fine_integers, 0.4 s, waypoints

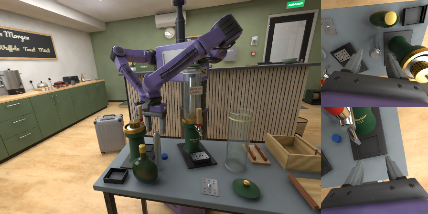R 399 -55 122, 39 23 -89, 50 -87 -1, 56. L 518 189 213, 0 0 -100, 27 -96 0, 60. Base. Camera 924 621 498, -69 -67 -29, -68 73 -7
39927,-5471,12224,-28395,-7537,-6748,5591,51761,18913,21292,31124,4225,-10,6040,0,0,0

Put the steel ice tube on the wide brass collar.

39950,-5462,12216,-28395,-7538,-6744,5591,51873,18951,15411,31123,4207,12,6040,-1,0,1
